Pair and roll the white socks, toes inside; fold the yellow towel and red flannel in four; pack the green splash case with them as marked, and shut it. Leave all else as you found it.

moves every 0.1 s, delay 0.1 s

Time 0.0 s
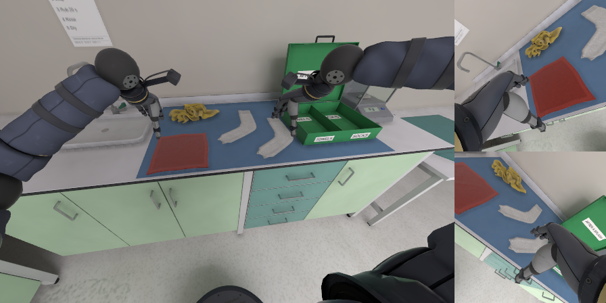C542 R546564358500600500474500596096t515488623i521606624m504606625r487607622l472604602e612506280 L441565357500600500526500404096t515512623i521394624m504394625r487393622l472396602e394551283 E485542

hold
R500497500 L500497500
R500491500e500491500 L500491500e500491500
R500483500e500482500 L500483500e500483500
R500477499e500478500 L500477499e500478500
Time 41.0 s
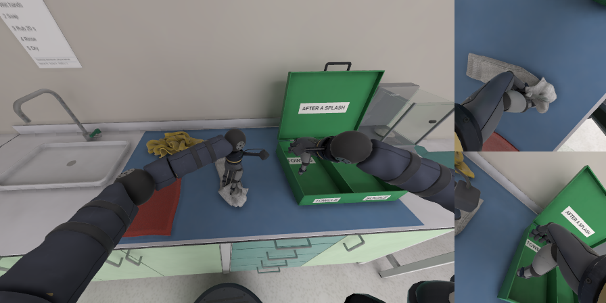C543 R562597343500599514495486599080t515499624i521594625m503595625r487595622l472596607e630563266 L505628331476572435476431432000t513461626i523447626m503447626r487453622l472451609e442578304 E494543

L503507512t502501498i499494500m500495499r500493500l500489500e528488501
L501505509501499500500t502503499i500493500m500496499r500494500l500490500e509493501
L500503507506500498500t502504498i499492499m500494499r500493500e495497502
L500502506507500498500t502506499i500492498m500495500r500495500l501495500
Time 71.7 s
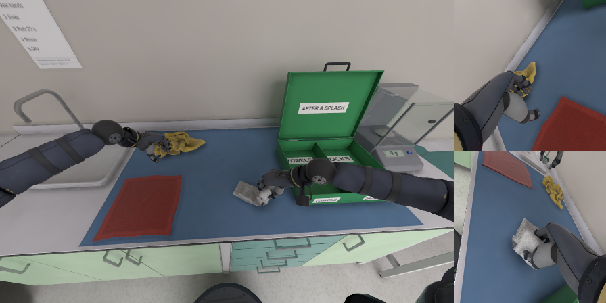C543 R537625326503600497414504552008t519539623i521563625m504562625r487560622l472561609e627562274 L430607361503600507455508411046t515483624i521423625m504423625r488422622l472420609e373560270 E494543

R481495511483499471500t499515494m500496498
R481500511484498471500l500499500
R480505511484498471500
R481508510484499472500m501496499
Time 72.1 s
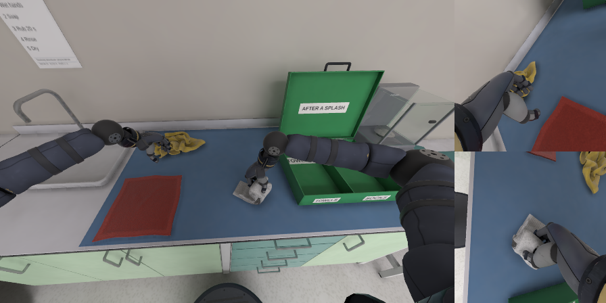C543 R531623330544586474425551543008t519539623i521562625m504561624r487559622l472560609e605561301 L431607361504600507455508411046t515483624i521423625m504423625r488422622l472420609e373560270 E494543

R482510509486500474500
R487509506490500481500t499516493
R492507504494499488500
R498504501497499494500
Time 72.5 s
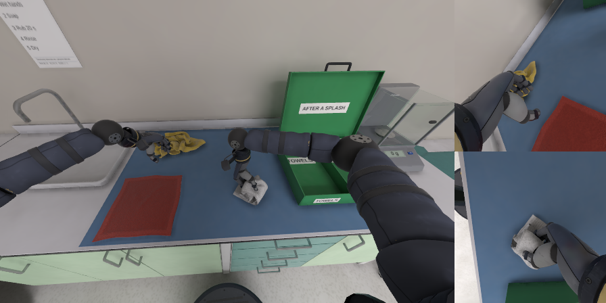C543 R525626333569560460448580530008t519539623i521562625m504561624r487559622l472560609e578562315 L431607361504600507455508411046t515483624i521423625m504423625r488422622l472420609e373560270 E494543

Rr500499499
R500500500
hold
Rr500499500
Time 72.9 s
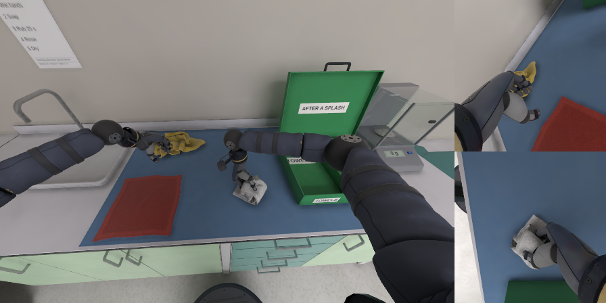C543 R524626333571557459450582528008t519539623i521562625m504560624r487558621l472560609e573563316 L431607361504600507455508411046t515483624i521423625m504423625r488422622l472420609e373560270 E494543

hold
hold
R500500500501500501500
R499501501501500502500t499516494
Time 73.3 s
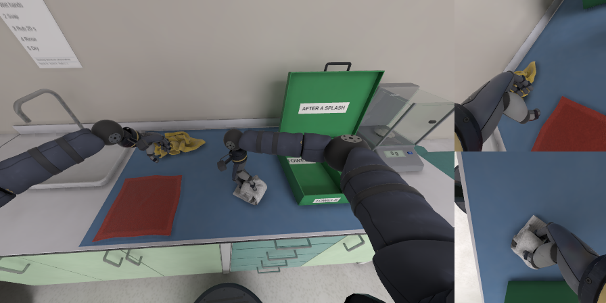C543 R524626333571557460450582528008t519539623i521562625m504560624r487558622l472560609e574563316 L431607361504600507455508411046t515483624i521423625m504423625r488422622l472420609e373560270 E494543

R497501502502500504500
R495502502503500506500
R495502502504500506500t498510496i499493498m500498499r500501500l500501500
R495502503504500507500t497499499i500499499m500502500r500505500l500505500
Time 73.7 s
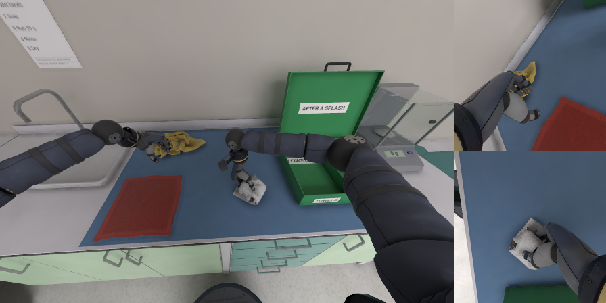C543 R523627334567564462444577531008t519539623i521562625m504561624r487558622l472560609e576563316 L431607361504600507455508411046t515483624i521423625m504423625r488422622l472420609e373560270 E494543

R495500503505500509500t496490501i500503500m500505501r500508500l500508500e511499497
R496499503506500511500t496490501e517498495
R496498502509500516500t497487501i500507501m500507501r500507500l500507500e528499490
R497497501511500520500i500505500m500504500r500504500
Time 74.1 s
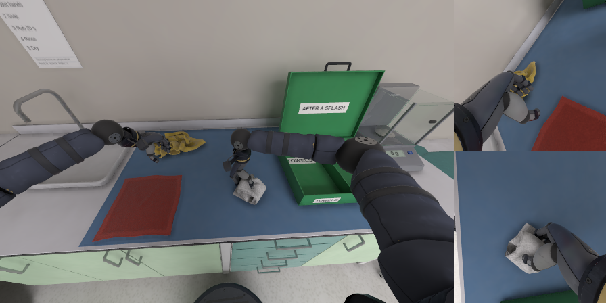C543 R520628336556576468434565538022t515529624i521565625m504565625r487566622l472567609e581563314 L431607361504600507455508411046t515483624i521423625m504423625r488422622l472420609e373560270 E494543

R498496501512500521500t500494500i500506500m500506500r500506500l500506500
R498496502512500522500t501498500i500503500m500503500r500503500
R497496502512500522500t501497500i500505500m500505500r500505500l500506500
R498496501512501522500t500497500r500504500
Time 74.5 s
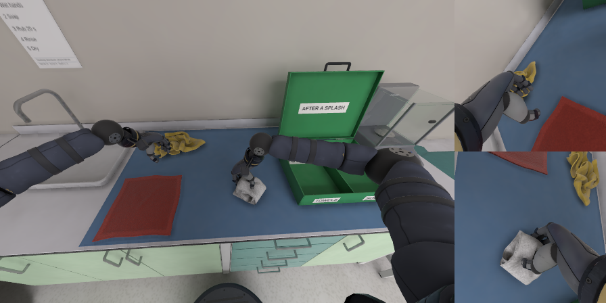C543 R517627337528595484418532547035t515522624i521572625m504572625r487572622l472574609e596565307 L431607361504600507455508411046t515483624i521423625m504423625r488422622l472420609e373560270 E494543

R498493501512501522500t500495500i500505500m500505500r500506500l500506500
R499488500512500522500i500503500r500503500l500503500
R500480501512500520500t500494500i500505500m500505500r500505500l500505500
R499473503510503517500t500497500i500503500r500503500l501503500
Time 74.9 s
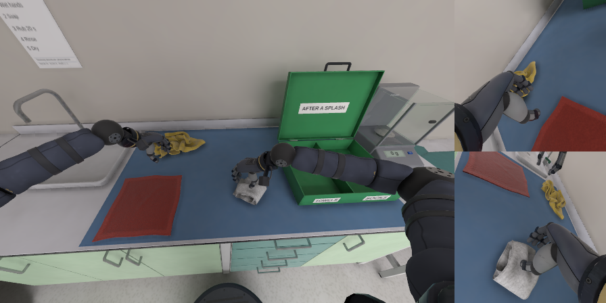C543 R516623338496600502413495550045t515517624i521577625m504577626r487577622l472580610e610569295 L431607361504600507455508411046t515483624i521423625m504423625r488422622l472420609e373560270 E494543

R492469513506508511500t500497500
R484467523501514504500t500501500i500499500m500499500r500499500l500499500
R477466533497519498500e472491531
R475468536495521494500i500500501m500499500r500498500l500498500
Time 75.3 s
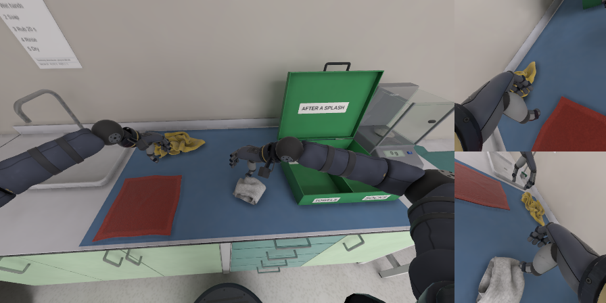C543 R510609346484598511424481562050t515514624i521579625m504579626r487580622l472582610e612568293 L430607361504600507455508411046t515483624i521423625m504423625r488422622l472420609e372560270 E494543

R480475529496517494500t500506500i500498500m500499500
R487484519498511496500t500501500i500499500
R495492509499506498500m500499500
R500497502500502500500
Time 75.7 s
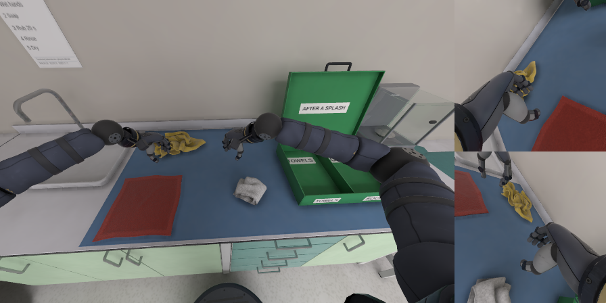C543 R504599357494599508438490578045t515517624i521578625m504578625r487578622l473580610e598564305 L431607361504600507455508411046t515483624i521423625m504423625r488422622l472420609e373560270 E494543

hold
hold
B500500502
B500500511
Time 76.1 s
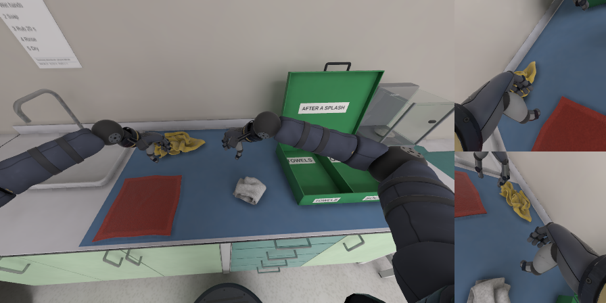C543 R503599357493599508439489578046t515516624i521578625m504578625r487578622l473580610e597563306 L431607361504600507455508411046t515483624i521423625m504423625r488422622l472420609e373560270 E494543

B500500528
R498500499 B500500545
L497500499500500500500 B500500554
L496500499 B500500552
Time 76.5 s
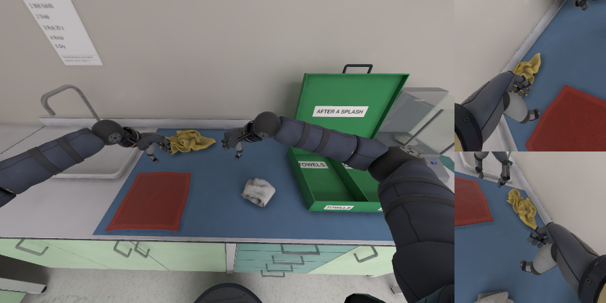C543 R503599357493599508438489578047t515516624i521578625m504578625r487578622l473580610e598563304 L430607361503600507455507411046t515483624i521423625m504423625r488422622l472420609e373560272 E494543

B500500540
B500500521
R504500500 L504499500
R504500501 L505500501
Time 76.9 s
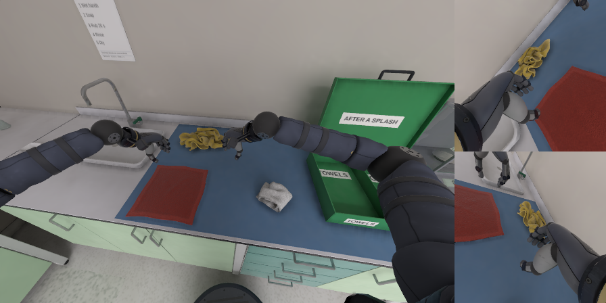C543 R503599357494599508438490578047t515516624i521578625m504578625r487578622l473580610e598563306 L430607361504600507455508411046t515483624i521423625m504423625r488422622l472420609e373560270 E494543

hold
hold
hold
hold
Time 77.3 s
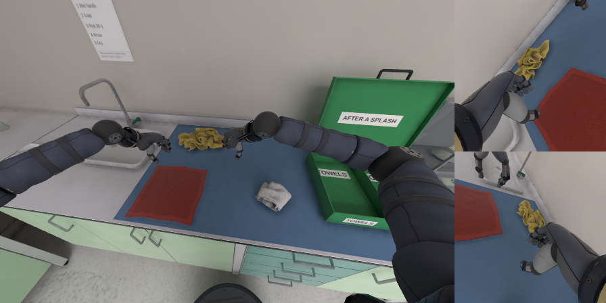C543 R503599357493599508438490578047t515516624i521578625m504578625r487578622l473580610e597563306 L431607361503600507455507411046t515483624i521423625m504423625r488422622l472420609e373560270 E494543

hold
R500501500 L501500500
R493505501499502500500 L498503502499499500500
R484510503498505501500 L494507504499498499500
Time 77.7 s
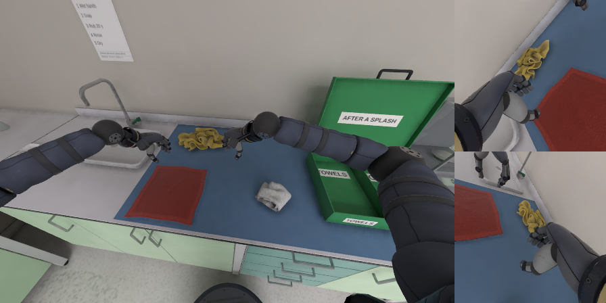C543 R503600357493599508439490578047t515516624i521578625m504578625r487578622l473580610e597563306 L430607361503600507455507411046t515483624i521423625m504423625r488422622l472420609e373560270 E494543

R472519506497509502500 L489514508498497498500
R462526508496512502500 L486519511497495497500
R456531510495514502500 L484522513496494497500
R454532510495515502500 L483522514496494497500
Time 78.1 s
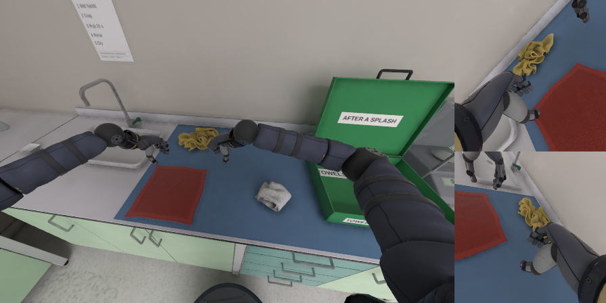C543 R487611360491600502454494588047t515516624i521578625m504578625r487578622l473580610e580571313 L425615365507600502462504408046t515483624i521423625m504423625r488422622l472420609e374563272 E494543

R455531509496515502500e448514509 L484521513496495497500
R459528508496513502500 L486519511497495497500
R470521505497510502500 L489515508498496498500
R481514503499507501500 L493509505499498499500
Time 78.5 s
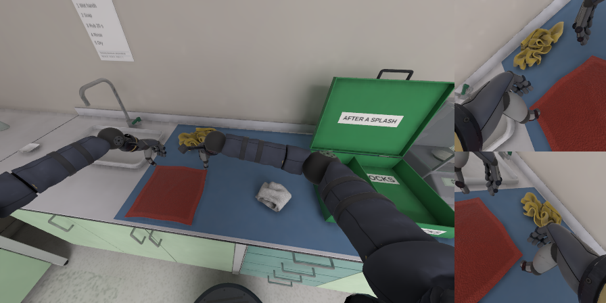C543 R471622363489599498470499595047t515516624i521578625m504578625r487578622l473580610e563575315 L419623370511599498469501405046t515483624i521423625m504423625r488422622l472420609e377566274 E494543

R491506502 L497503502
L500500500500499500500
L501500500
hold
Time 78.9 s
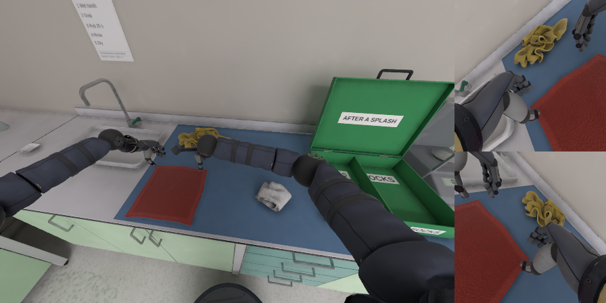C543 R467624364488599498475499597047t515516624i521578625m504578625r487578622l473580610e556577315 L418624371512599497470501405046t515483624i521423625m504423625r488422622l472420609e378567275 E494543

R501501500 L500501500
R500507500 L500506500
R500514500 L500513500
R500520500 L500520500
